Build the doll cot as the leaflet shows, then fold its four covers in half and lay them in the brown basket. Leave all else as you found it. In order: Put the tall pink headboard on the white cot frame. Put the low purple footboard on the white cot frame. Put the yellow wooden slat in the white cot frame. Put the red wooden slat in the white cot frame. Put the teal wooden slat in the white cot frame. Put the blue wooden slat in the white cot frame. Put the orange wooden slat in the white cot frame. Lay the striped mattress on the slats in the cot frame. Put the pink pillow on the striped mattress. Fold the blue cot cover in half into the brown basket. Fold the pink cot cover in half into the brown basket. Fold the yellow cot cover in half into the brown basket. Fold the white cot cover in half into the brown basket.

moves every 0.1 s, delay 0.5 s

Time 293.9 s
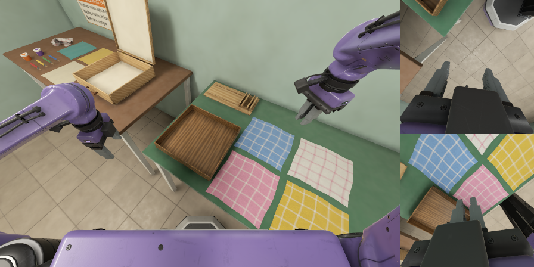C555 R583592322501600500532500405013e546506253 L425617312500600499498499400067e369573251 E500555

B511498444
B510498449
B509499455
L499500499 B508499461
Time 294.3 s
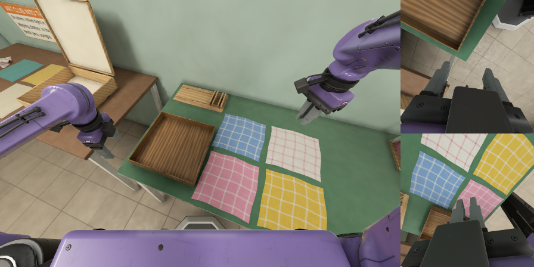C555 R583592322500600500532500405013e545506253 L425617312500600499498499400067e369573247 E500555

R499500500 L499500499 B507499467
B505499473
R499500500 B504499480
B502499486
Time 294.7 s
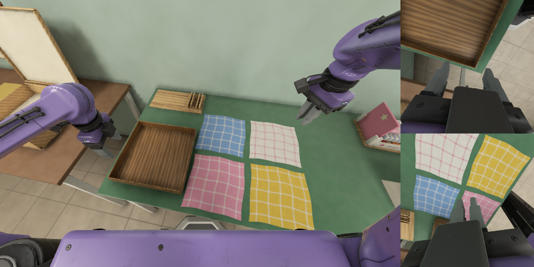C555 R583592322500600500532500405013e546506253 L425617312500600499498499400067e369573251 E500555

R499499500 L499500499
hold
hold
hold
